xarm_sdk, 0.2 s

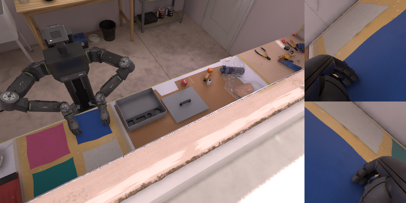R 504 -92 15, 2 8 -100, 100 0 2, 54, tips 13 7 105, 18 71 105, 3 77 105, -10 72 102, -23 74 92. L 517 84 15, 1 -9 -100, -100 9 -2, 55, tips 12 -5 105, 17 -71 105, 3 -73 105, -10 -71 102, -23 -73 92. Base. Camera 1215 41 1248, -47 31 -83, 46 89 7
right.set_servo_cartesian([503.7, -92.4, 15.0, 179.0, -4.8, 90.3])
right.set_gripper_position(571)
right.move_thumb(12.5, 7.1, 105.0)
right.move_index(17.7, 71.0, 105.2)
right.move_middle(3.3, 76.5, 105.2)
right.move_ring(-10.5, 71.7, 102.4)
right.move_little(-23.4, 73.6, 92.1)
left.set_servo_cartesian([516.6, 83.9, 14.9, -178.8, -5.0, -95.2])
left.set_gripper_position(580)
left.move_thumb(12.4, -4.5, 104.6)
left.move_index(17.5, -71.3, 105.2)
left.move_middle(3.3, -73.0, 105.5)
left.move_ring(-10.4, -71.1, 102.3)
left.move_little(-23.4, -73.3, 92.1)
base.move(0.0, 0.0, 0.0)

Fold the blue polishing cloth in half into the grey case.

right.set_servo_cartesian([504.8, -92.4, 16.3, 178.9, -4.8, 90.4])
right.set_gripper_position(603)
right.move_thumb(12.5, 4.0, 104.8)
right.move_index(17.7, 73.6, 105.2)
right.move_middle(3.3, 74.5, 105.2)
right.move_ring(-10.5, 74.3, 102.4)
right.move_little(-23.4, 75.6, 91.1)
left.set_servo_cartesian([517.7, 83.9, 16.2, -179.0, -5.1, -95.2])
left.set_gripper_position(675)
left.move_thumb(12.4, -0.5, 104.6)
left.move_index(17.5, -73.2, 105.2)
left.move_middle(3.2, -80.6, 105.4)
left.move_ring(-10.4, -74.2, 102.3)
left.move_little(-23.4, -75.3, 91.1)
base.move(0.0, -0.1, 0.0)
